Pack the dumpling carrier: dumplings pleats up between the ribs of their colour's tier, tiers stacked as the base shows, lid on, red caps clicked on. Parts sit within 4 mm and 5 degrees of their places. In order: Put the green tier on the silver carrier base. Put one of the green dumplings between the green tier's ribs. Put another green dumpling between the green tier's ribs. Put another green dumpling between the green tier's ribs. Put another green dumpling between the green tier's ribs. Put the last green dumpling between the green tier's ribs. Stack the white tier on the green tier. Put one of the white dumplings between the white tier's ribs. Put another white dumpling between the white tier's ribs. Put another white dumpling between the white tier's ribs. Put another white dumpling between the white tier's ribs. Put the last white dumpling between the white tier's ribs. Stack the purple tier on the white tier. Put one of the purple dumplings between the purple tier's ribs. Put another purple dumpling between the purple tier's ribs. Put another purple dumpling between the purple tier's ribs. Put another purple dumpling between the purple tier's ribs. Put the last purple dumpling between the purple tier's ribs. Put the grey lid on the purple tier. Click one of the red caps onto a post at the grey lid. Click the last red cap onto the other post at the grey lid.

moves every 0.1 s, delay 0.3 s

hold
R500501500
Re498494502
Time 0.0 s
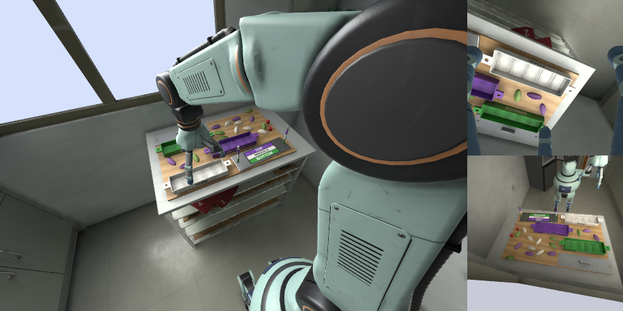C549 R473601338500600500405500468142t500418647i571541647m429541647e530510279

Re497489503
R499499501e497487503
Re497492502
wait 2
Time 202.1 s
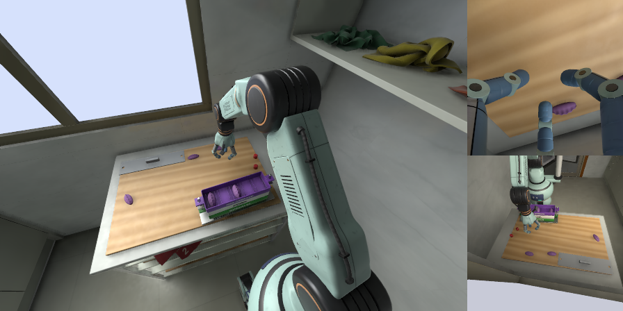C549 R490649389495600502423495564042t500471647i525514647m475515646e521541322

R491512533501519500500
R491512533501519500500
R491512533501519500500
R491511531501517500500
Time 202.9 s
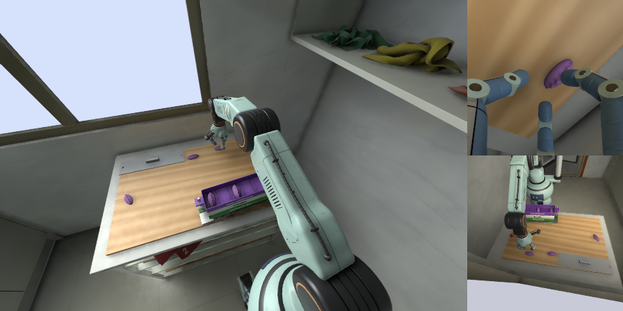C549 R483659416498600504467495594042t500471647i525514647m475515646e516570337

R499500502501501500500
hold
hold
R500507500
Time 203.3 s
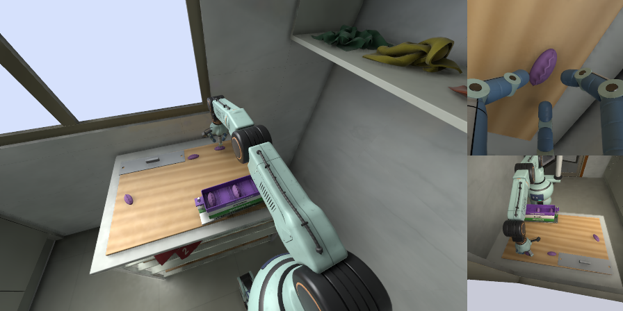C549 R482661422498600505479494598042t500471647i525514647m475515646e514585339

R500514500
R500520500
R500523500
R500519500
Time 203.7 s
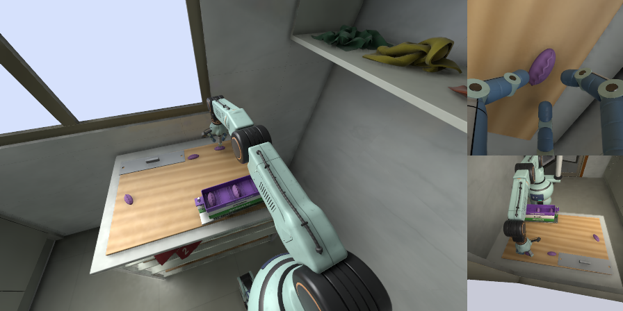C549 R481663423498600506479494598042t500471647i525514647m475515646e514586340

R500512500
R500505500
hold
Rt500506500i496498500m504498500
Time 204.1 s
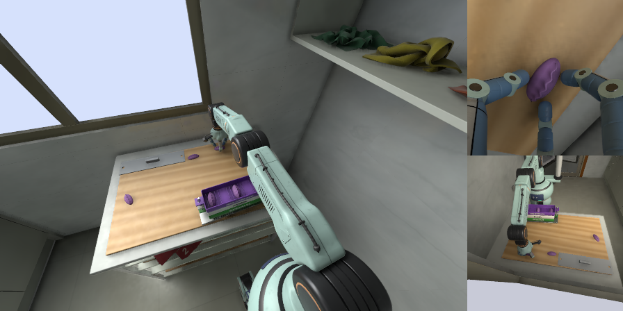C549 R481671423498600506479494598042t500471647i525514647m475515646e514591340

hold
Ri496498500m504498500
Rt500502499i499500500m500499500
R500501500t500503499i497498499m502498499
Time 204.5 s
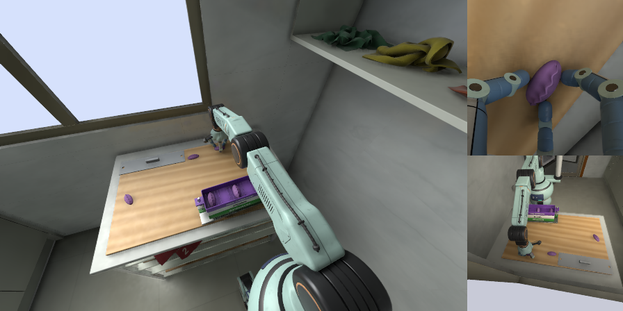C549 R481672423498600506479494598039t500473647i524514647m477514646e514592340

R501501497499500500500
R503500493497500499500t500503499
R505499490496500499500
R505498488496500499500
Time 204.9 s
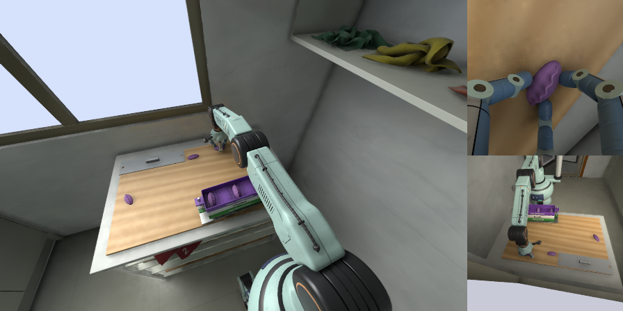C549 R482672422498600505479495598035t500475647i522513647m478513646e514591340

R505498489496500498500
R504498491t500501499i498499499m502499499
R502500495498500499500t500501500i499500500m501500500
R501499498499500500500t500499500i501501500m499501500
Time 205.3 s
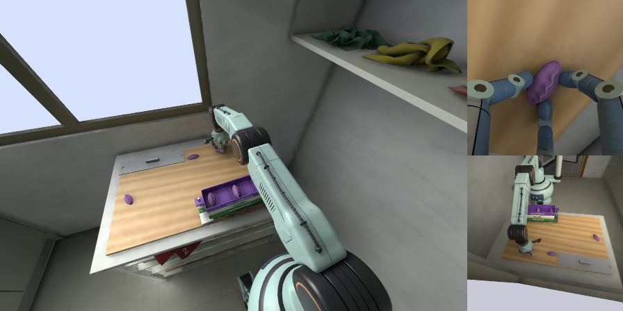C549 R483672418500600500479500598035t500475647i522513647m478513646e514587340

Rt500498500i502501500m498501500
hold
Rt500498500m499500500
hold
